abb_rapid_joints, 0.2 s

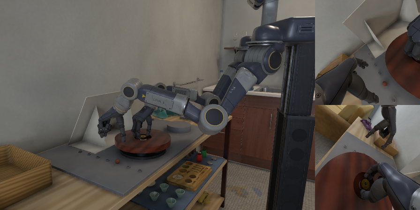R joints -25 45 -6 56 20 -67 -27, 569 116 88, 0 -1 -100, 58 82 -1, 38, tips 15 20 124, 24 73 125, 7 73 125, -10 40 66, -21 39 60. L joints 37 51 -39 64 43 -70 -20, 642 299 137, 0 0 -100, -95 32 0, 92, tips 15 7 124, 24 -101 126, 6 -101 125, -10 -40 66, -22 -39 60. Torso joints 650. Base. Camera 269 1132 455, 22 -96 -20, -97 -22 1
T_ROB_R: MoveAbsJ [-24.8,44.9,-5.7,55.9,19.5,-67.4,-26.8], vmax, fine, tool0;
T_ROB_R: g_MoveTo 37.9;
T_ROB_R: Set_thumb [14.7,20.2,124.2];
T_ROB_R: Set_index [23.9,73.1,125.5];
T_ROB_R: Set_middle [6.6,73.0,125.2];
T_ROB_R: Set_ring [-10.3,39.6,65.9];
T_ROB_R: Set_little [-21.2,38.7,59.5];
T_ROB_L: MoveAbsJ [36.9,51.2,-39.1,63.6,43.3,-70.5,-20.4], vmax, fine, tool0;
T_ROB_L: g_MoveTo 92.3;
T_ROB_L: Set_thumb [15.1,6.6,124.1];
T_ROB_L: Set_index [23.8,-100.5,125.6];
T_ROB_L: Set_middle [6.0,-100.9,125.0];
T_ROB_L: Set_ring [-10.0,-40.0,65.8];
T_ROB_L: Set_little [-21.7,-39.3,59.7];
Set_torso [650.1];
Set_base [0.0,0.0,0.0];

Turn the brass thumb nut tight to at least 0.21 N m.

T_ROB_R: MoveAbsJ [-21.6,52.3,-6.1,43.3,34.4,-72.8,-55.3], vmax, fine, tool0;
T_ROB_R: g_MoveTo 28.6;
T_ROB_R: Set_thumb [14.7,25.1,124.2];
T_ROB_R: Set_index [23.9,68.1,125.5];
T_ROB_R: Set_middle [6.6,68.0,125.2];
T_ROB_R: Set_ring [-10.4,39.8,66.1];
T_ROB_R: Set_little [-21.2,39.1,59.0];
T_ROB_L: MoveAbsJ [37.0,51.2,-39.1,63.7,43.3,-70.5,-20.4], vmax, fine, tool0;
T_ROB_L: g_MoveTo 92.7;
T_ROB_L: Set_thumb [15.0,6.8,124.0];
T_ROB_L: Set_middle [6.0,-100.6,125.0];
T_ROB_L: Set_ring [-10.0,-40.7,66.1];
T_ROB_L: Set_little [-21.0,-39.1,58.9];
